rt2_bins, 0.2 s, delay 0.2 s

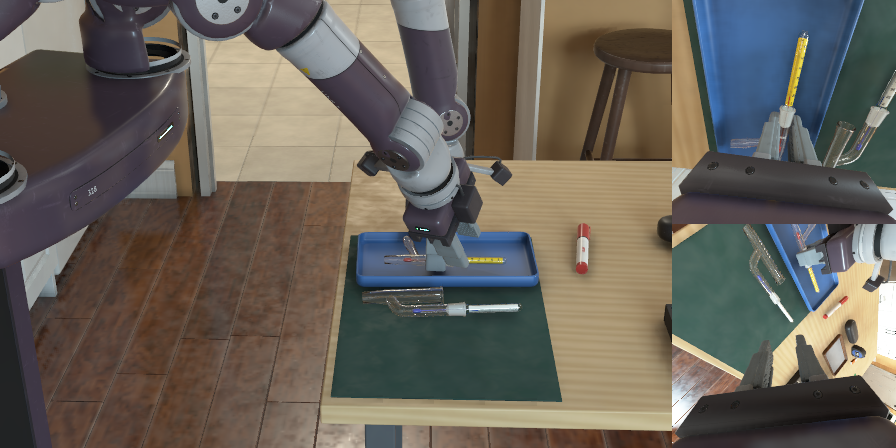R 473 205 890, 18 52 -83, 14 83 55, 34. L 396 401 755, -2 -1 -100, 22 -98 0, 17. Base. Camera 719 -1001 1534, -29 85 -45, 95 31 -3

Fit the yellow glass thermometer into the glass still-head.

0 128 128 128 128 128 128 163 128 128 126 128 128 128 255 128 128 128
